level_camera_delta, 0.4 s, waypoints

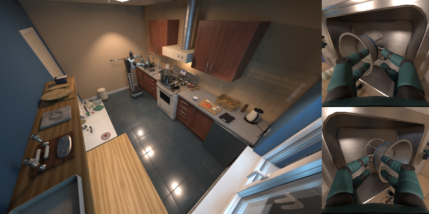R -439 1189 3458, -28 86 43, -49 -51 70, 24, tips 19 -20 131, 19 20 131, -19 20 131, -19 -20 131. L -615 1188 3708, 30 86 -41, -49 51 71, 24, tips 19 20 131, 19 -20 131, -19 -20 131, -19 20 131. Base. Camera 1330, 0 66 75, 100 0 0

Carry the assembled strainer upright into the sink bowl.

R493495495500499501500t500500500i500500500m500501500r500500500 L493495494499501501499t500500500i500500500m500500500r500500500 B500500500
